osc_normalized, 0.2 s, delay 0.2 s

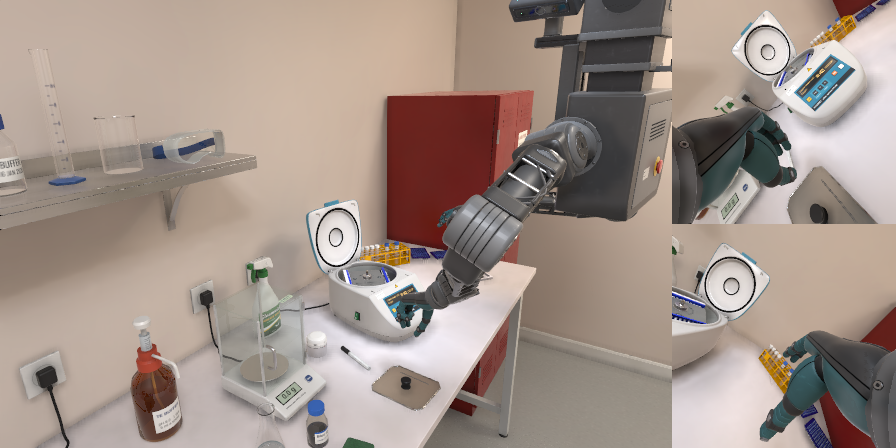R 519 -209 246, 37 7 -93, 91 16 38, 96, tips 15 -12 123, 24 106 124, 6 106 125, -10 40 66. L 329 328 153, 20 11 -97, -97 19 -17, 27, tips 15 -26 125, 24 -68 125, 6 -68 125, -10 -40 66. Base. Camera -290 1218 798, 68 -67 -31, -71 -70 -3

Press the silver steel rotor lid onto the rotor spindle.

[0.000, 0.000, 0.000, 0.000, 0.000, 0.000, -1.00, 0.000, 0.000, 0.000, 0.000, 0.000, 0.000, 0.000, 0.000, 0.000, 0.000, 0.000, 0.000, -0.070, 0.061, -0.034, 0.011, -0.004, -0.061, 0.44, 0.000, 0.000, 0.000, 0.000, 0.000, 0.000, 0.000, 0.000, 0.000, 0.000, 0.000, 0.000, 0.000, 0.000, 0.000]
